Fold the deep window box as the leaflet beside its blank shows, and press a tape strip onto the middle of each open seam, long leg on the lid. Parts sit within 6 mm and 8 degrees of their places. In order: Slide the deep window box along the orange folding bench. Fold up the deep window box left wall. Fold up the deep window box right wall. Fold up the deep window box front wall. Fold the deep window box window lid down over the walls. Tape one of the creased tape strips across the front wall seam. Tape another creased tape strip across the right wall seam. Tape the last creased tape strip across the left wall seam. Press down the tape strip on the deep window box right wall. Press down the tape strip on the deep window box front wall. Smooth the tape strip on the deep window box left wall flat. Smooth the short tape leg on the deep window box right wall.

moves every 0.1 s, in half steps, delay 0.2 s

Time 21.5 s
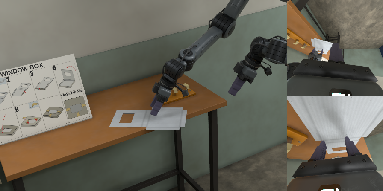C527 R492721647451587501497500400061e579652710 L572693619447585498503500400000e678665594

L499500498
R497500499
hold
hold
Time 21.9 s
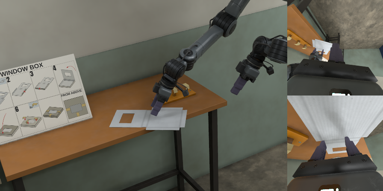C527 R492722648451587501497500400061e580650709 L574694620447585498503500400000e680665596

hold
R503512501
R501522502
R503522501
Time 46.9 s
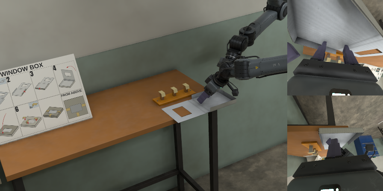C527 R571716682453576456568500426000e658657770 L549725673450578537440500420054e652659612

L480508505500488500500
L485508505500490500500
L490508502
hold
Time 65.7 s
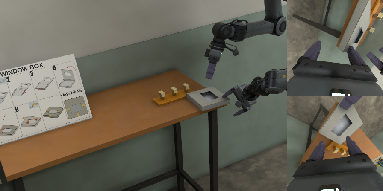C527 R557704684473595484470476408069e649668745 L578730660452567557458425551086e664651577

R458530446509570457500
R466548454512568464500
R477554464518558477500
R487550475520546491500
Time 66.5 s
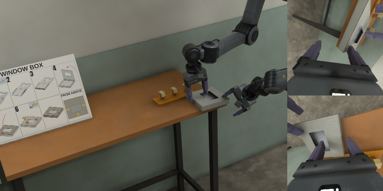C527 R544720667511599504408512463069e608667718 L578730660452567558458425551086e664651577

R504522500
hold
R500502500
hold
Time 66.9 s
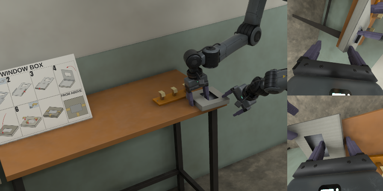C527 R545726667510599504408511463069e611667716 L578730660452566558458425551086e664651577

R500500500500500500478
R497500499500498500500
R495500498500496500500
R497500497500496500500
R499500498
hold
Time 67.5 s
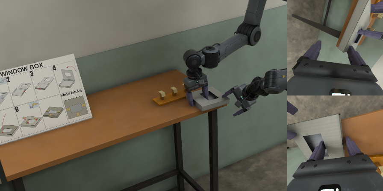C527 R544726667510599504408511462059e610667715 L578730660452566558458425551086e664651577

hold
hold
R500500500500500500496
hold
hold
R500500500500500500510
R500500500500500500508
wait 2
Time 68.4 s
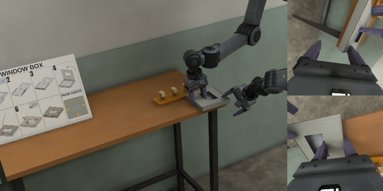C527 R544726667510599504409511461050e610667715 L578730660452567557457425551086e664651577

hold
hold
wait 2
R498482501
R496450500
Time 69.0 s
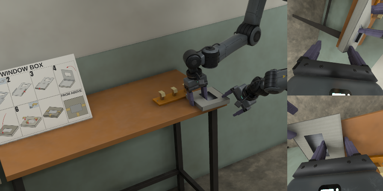C527 R544726667510599504409511461058e610667715 L578730660452567557458425551086e664651577

R491434504
R489442516499498503500
R485458535498496505500
R478472558496496506500
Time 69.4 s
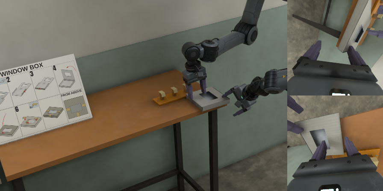C527 R542716667509600504409510461058e607666718 L578730660452567557458425551086e664651577

R468482576496496506500
R464494582497496508500
R469504573497496508500
R476510559498496505500
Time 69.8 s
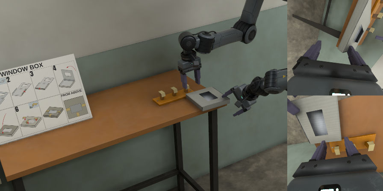C527 R536710681504600501409504458058e607667726 L578730660452566557458425551086e664651577

R483510540
R492504517501498502500
hold
hold
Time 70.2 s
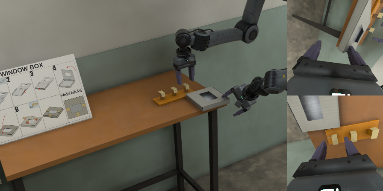C527 R532711692501600500410500456058e610668730 L578730660452566557458425551086e664651577

hold
R501510502
R501520502
R503520501
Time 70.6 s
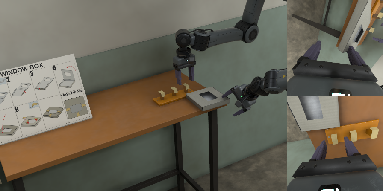C527 R532712692500600500411500455058e610668730 L578730660452566558458425551086e664651577

R502514499
R500508500
hold
hold
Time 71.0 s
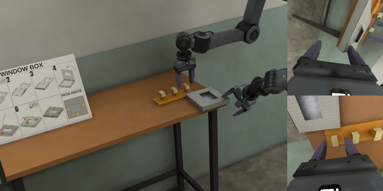C527 R532715692500600500411500455058e612669728 L578730660452566558458425551086e664651577

hold
R500500500500500500460
R500500500500500500460
R500500500500500500460
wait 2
R502500499500500500467
hold
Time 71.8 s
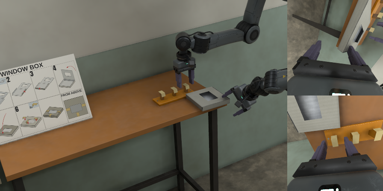C527 R532715692500600500411500455042e612669728 L578730660452566558458425551086e664651577

hold
R500500500500500500496
hold
hold
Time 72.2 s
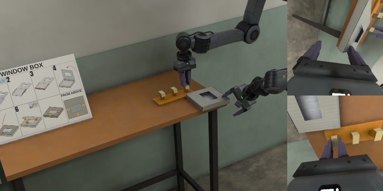C527 R532715692500600500411500455019e612669729 L578730660452566558458425551086e664651577

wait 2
R500492500
R500484500
R500474500
R502470499500496500500
R517484494500480500500
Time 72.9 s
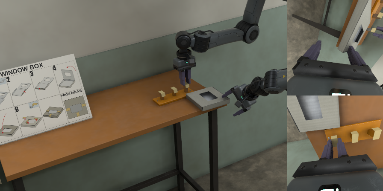C527 R532712692500600500411500455019e611668730 L578730660452566558458425551086e664651577

R534502487499462498500
R550512480499444498500
R558514474500430500500
R564516471500426500500
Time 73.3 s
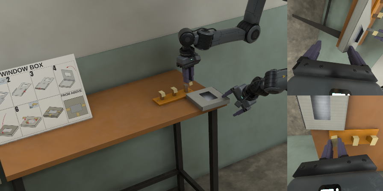C527 R537710690500600500422500438019e613669731 L578730660452566558458425551086e664651577

R563516474500426500500
R563514474500426500500
R565514473500426500500
R563516474499426498500
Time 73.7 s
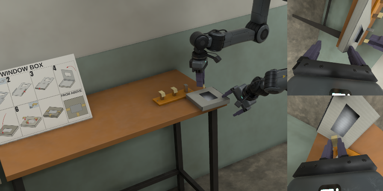C527 R551714684500600501468500405019e624671733 L578730660452566558458425551086e664651577

R561516475499428498500
R551512477500438500500
R540508482500454500500
R522506490499474498500
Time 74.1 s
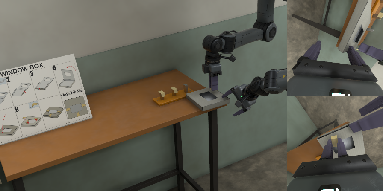C527 R564717679500600500524500403019e634671735 L578730660452566558458425551086e664651577

hold
hold
hold
R501506502
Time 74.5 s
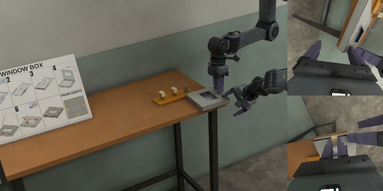C527 R568718677500600500540500408019e637671735 L578730660452566558458425551086e664651577

R503512503
R503514503
R500512500
R497508499
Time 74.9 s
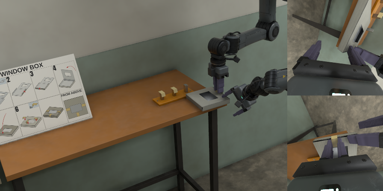C527 R569720677501600500539500408019e637671735 L578730660452566558458425551086e664651577

hold
hold
hold
R500500500501500502531
hold
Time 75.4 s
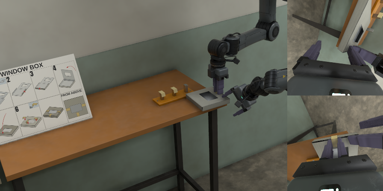C527 R568721677500600500539500408019e637671735 L578730660452566558458425551086e664651577

hold
hold
hold
hold
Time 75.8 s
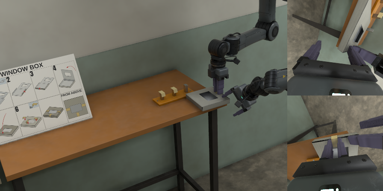C527 R568721677500600500539501408019e637671736 L578730660452566558458425551086e664651577

hold
hold
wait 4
R501496502
R501490502
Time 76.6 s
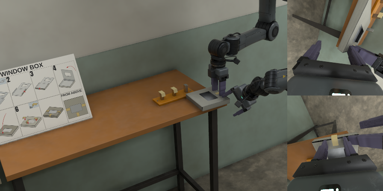C527 R568721677500600500539501408050e637671736 L578730660452566558458425551086e664651577

R500488500500514500500
R499492498500538500500
R499498498498562501500
R499498498498582501500
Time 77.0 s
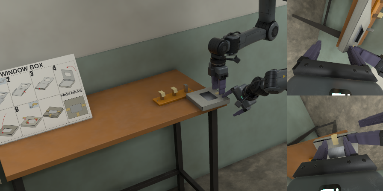C527 R568719677500600500531500405050e637671736 L578730660452566558458425551086e664651577

R498498501498594501500
R497498499498596501500
R497498499499596498500
R497498499499598498500
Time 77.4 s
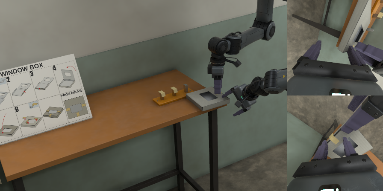C527 R568719677499600499468499405050e634671738 L578730660452566558458425551086e664651577

R497498499498588501500
R500498500498572501500
R500504500500548500500
R500518500500520500500
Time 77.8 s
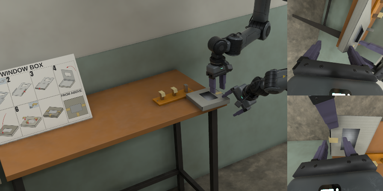C527 R567718677499600499415498448050e629670740 L578730660452566558458425551086e664651577

R500526500
R502528499
R499520498
R497508499
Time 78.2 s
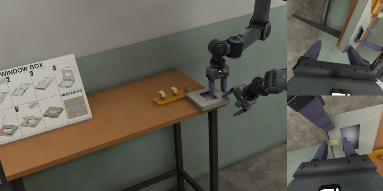C527 R567722677499600499408498461050e629671739 L578730660452566558458425551086e664651577

R495500498
R495500498
R497500499
hold
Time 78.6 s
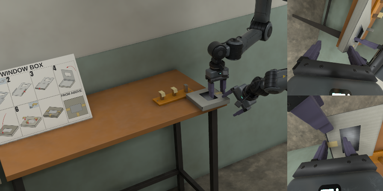C527 R566724676498600499408498461050e630671737 L578730660452566558458425551086e664651577

R497500499
hold
hold
R500500500
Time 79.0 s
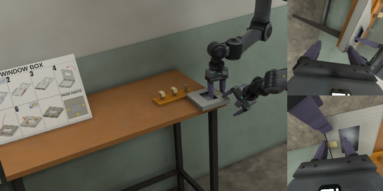C527 R566724676498600499408498461050e630671737 L578730660452566558458425551086e664651577

hold
R499500498
hold
hold
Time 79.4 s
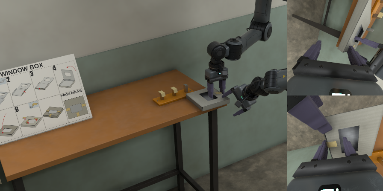C527 R566724676498600499408498461050e629671737 L578730660452566558458425551086e664651577

R500500500
hold
hold
hold
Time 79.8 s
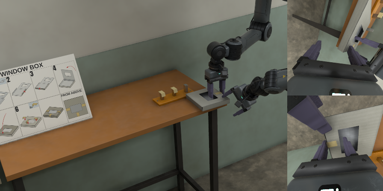C527 R565724676498600499408498461050e629671736 L578730660452566558458425551086e664651577

hold
hold
R498500501
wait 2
R499500498
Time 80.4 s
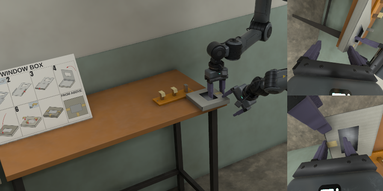C527 R565724676498600499408498461050e629671736 L578730660452566558458425551086e664651577

hold
hold
hold
hold
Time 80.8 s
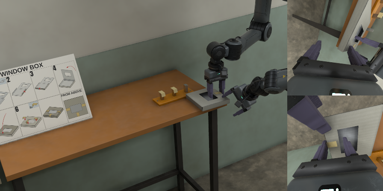C527 R565724676498600499408498461050e629671736 L578730660452566558458425551086e664651577

hold
hold
hold
hold
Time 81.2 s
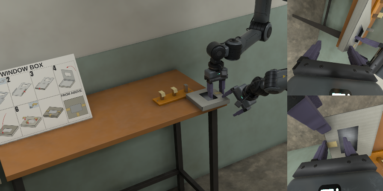C527 R565724676498600499408498461050e629671736 L578730660452566558458425551086e664651577

R503500501
R506500504
R509502505
R511502504
R507500501
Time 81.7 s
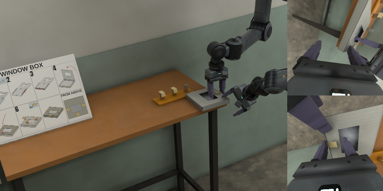C527 R566724676498600499408498461050e629671737 L578730660452566558458425551086e664651577

hold
hold
hold
R503500503
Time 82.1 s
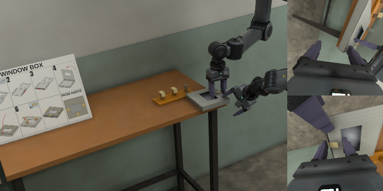C527 R567724676498600499408498461050e630671738 L578730660452566558458425551086e664651577

R508500503
R508500503
R505500502
R505500502
hold
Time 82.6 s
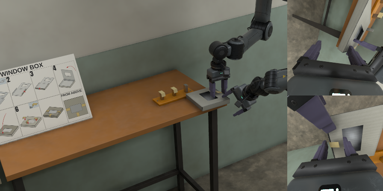C527 R568724677498600499408498461050e631671738 L578730660452566558458425551086e664651577

R505502502
hold
hold
hold
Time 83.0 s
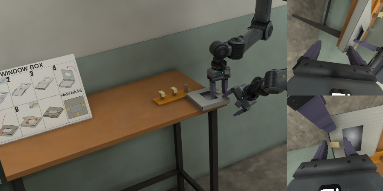C527 R568724677498600499408498461050e631671739 L578730660453566558458425551086e664651577

hold
R500500500502502499496
R496500500
R496490500
R496478500
R496470500 L500500500
